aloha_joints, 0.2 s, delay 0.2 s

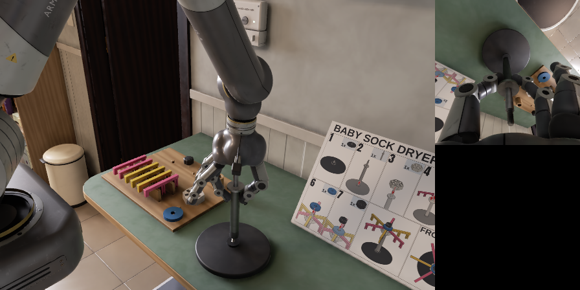R joints 33 28 23 121 -20 38 -138, 515 -76 1014, 4 8 -100, -58 81 4, 15, tips 0 -20 175, 30 95 176, 0 18 177, -30 95 176. Torso joints 877. Base. Camera -2 -524 1497, 63 62 -46, 70 -71 1
[0.571, 0.480, 0.407, 2.105, -0.354, 0.666, -2.413, 0.10, 0.000, -0.020, 0.175, 0.030, 0.095, 0.176, 0.000, 0.018, 0.177, -0.030, 0.095, 0.176, 0.877, 0.000, 0.000, 0.000]

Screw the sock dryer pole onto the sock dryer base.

[0.570, 0.483, 0.406, 2.106, -0.355, 0.661, -2.411, 0.00, 0.000, -0.004, 0.169, 0.030, 0.094, 0.177, 0.000, -0.006, 0.166, -0.030, 0.094, 0.176, 0.877, 0.000, 0.000, 0.000]
